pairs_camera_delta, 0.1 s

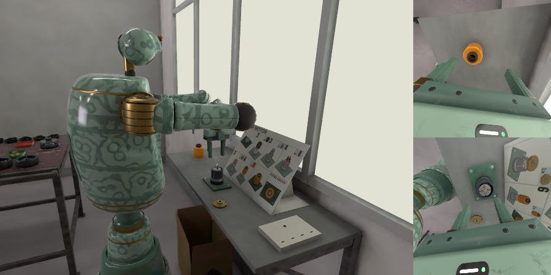R 45 76 1129, 0 96 27, 90 -12 42, 53. L -22 -37 1517, -1 96 27, 100 -2 8, 110. Base. Camera 1404, 1 -96 -28

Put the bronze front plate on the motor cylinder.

R: position x=+4 y=+36 z=-39 rotation rx=+0.0 ry=-4.9 rz=-0.9 grip=+19 | L: position x=+0 y=+0 z=-1 rotation rx=+0.1 ry=+0.0 rz=+0.0 | base forward=+0 left=+0 turn_left=+0.0
